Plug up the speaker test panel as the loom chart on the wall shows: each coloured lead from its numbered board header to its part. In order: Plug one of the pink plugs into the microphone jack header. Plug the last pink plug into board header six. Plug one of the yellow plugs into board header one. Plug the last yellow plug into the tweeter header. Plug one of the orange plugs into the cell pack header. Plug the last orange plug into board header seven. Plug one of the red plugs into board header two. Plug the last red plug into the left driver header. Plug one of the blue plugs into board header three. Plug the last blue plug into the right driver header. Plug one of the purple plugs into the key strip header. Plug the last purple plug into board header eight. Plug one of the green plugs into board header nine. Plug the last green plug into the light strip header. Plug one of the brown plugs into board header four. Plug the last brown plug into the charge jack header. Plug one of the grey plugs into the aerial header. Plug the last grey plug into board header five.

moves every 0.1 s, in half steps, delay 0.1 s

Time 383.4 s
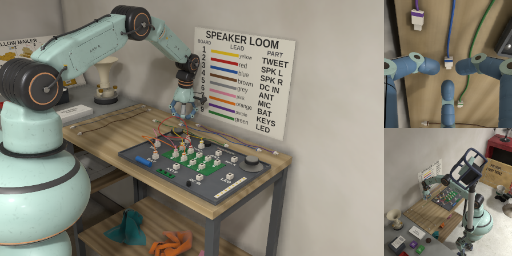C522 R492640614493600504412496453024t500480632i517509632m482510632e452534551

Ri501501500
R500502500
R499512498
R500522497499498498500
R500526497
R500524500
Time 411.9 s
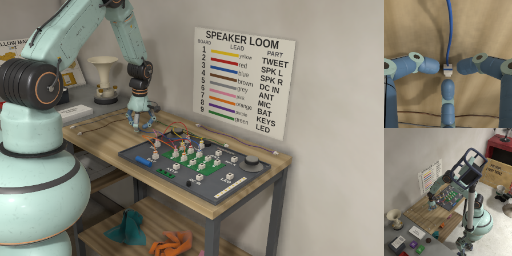C522 R448645597494600505409496459025t500479633i517511632m483510632e433511550

R500506500
R500504500
hold
R500504500
hold
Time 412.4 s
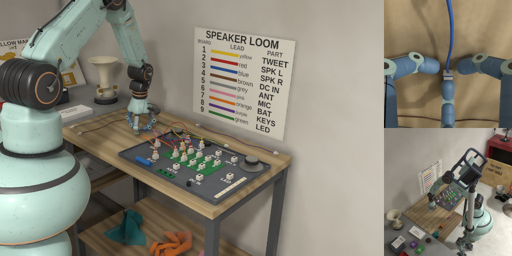C522 R448646597494600505409496459025t500479633i517511632m483510632e433512550

Rm499501501
hold
Rm499501502
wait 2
Rt500505500i496497500m503498501
hold
Rt500505500m504498501
Rt500504500i496498500m504498501
Rt500504500i496498500m503498501
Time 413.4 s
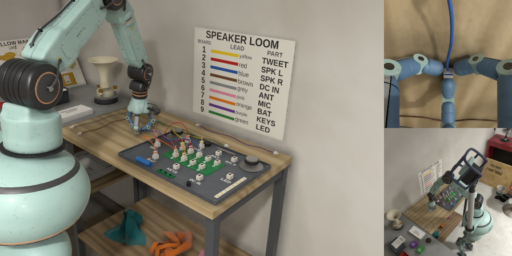C522 R448646598494600505409496459015t500485633i513508632m486508632e433512550

Rt500504500i496498500m503498501
Rt500499500i501500500m504498501
Ri501500499m504497500
hold
Rt500504497i495498497m502499498
Rt500509495i490494494m505497496
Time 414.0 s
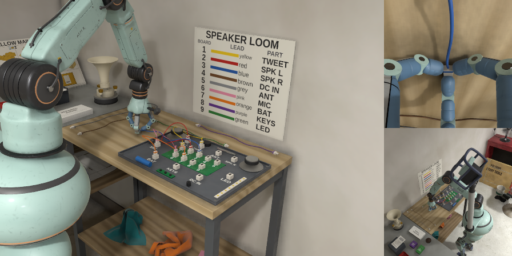C522 R448646598494600505409496459012t500485633i513507632m490506631e433512550

Rt500512493i485492490m509495493
Rt500511493i486491490m510494493
hold
hold
R502478499
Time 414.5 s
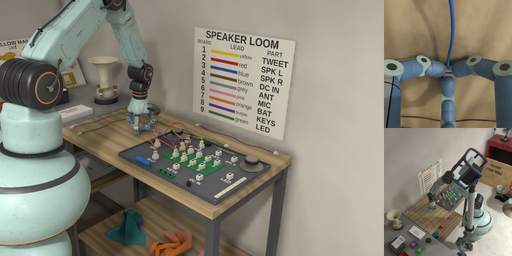C522 R448646597494600505409496459009t500488632i511507632m490506630e433512550

R504452499i487490489
R517424501500506500500
R530410504499516498500t500508494i489491491m508496495
R545414506497538497500t500507495i490491492m507497496
R556428507496558498500t500509494i489491491m508496495
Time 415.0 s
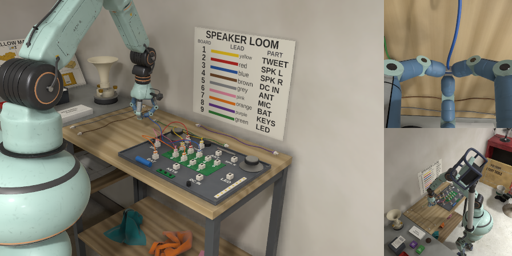C522 R454627598496600505404497473009t500488632i511507632m490506631e431501542

R559442504496566498500i488490490m509495494
R561452500495568497500t500510493i487489489m510495493
R564458497493570498500
R564466492494568500500
R568474486494568500500
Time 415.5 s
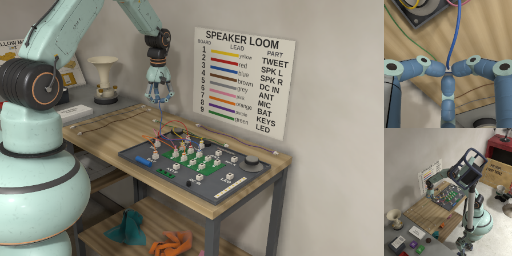C522 R472613598500600502407499538009t500488632i511507632m490506631e436499537

R569480482494570500500
R570484479494568500500
R571488475496570501500
R570492474496568501500
R572494470494570502500
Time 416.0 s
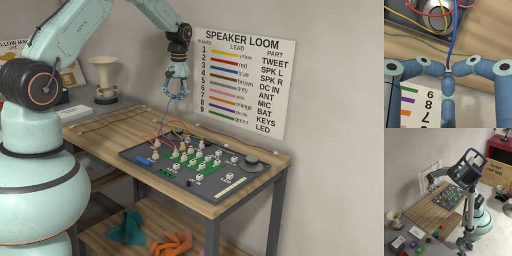C522 R491609592498600497451501587009t500488632i511507632m490506631e444504535

R569496467495568504500
R568498462495570504500
R565498459497570503500i488488489m509496494
R563500456498570504500
R560500453500570506500
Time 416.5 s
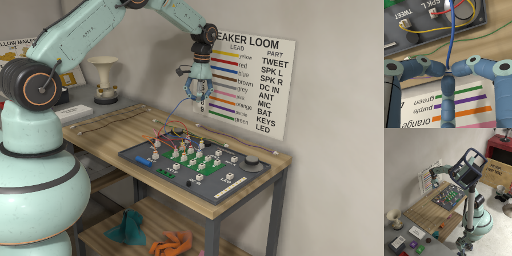C522 R509608581492600497514504599009t500488632i512507632m490506631e455510531

R559502449498570504500
R555504447498568504500
R552504444501568504500
R550506441502568506500
R548506437502568506500
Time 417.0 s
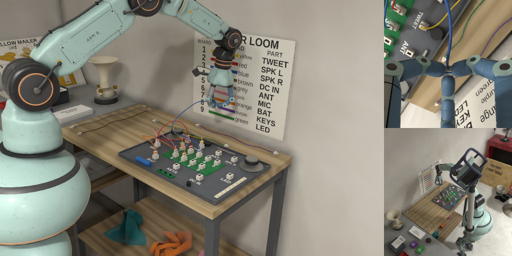C522 R524609567487599504573507568009t500488632i512507632m490506631e465513523

R545510429503566503500
R543514418503562503500
R531522407501540502500
R517534401500518500500
R505552414500506500500t500507495i491490491m504499498
